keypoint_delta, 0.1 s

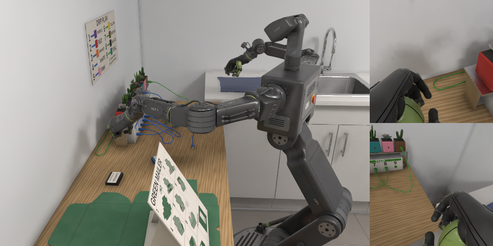R 250 568 1876, -32 91 -28, -66 0 75, 9, tips 17 30 106, 18 64 108, 7 44 74, -10 40 66, -21 39 60. L -272 651 1327, -1 91 42, 100 -1 3, 9, tips 17 -30 107, 18 -64 108, 6 -43 74, -10 -40 66, -21 -39 60. Base. Camera 764, 0 41 91, 100 1 0

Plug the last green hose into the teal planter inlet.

R500500500503500497497500504t500500500i500500500m500500500r500500500l500500500 L466538512491501502500500501t500500500i500500500m499500500r500500500l500500500 B500500500
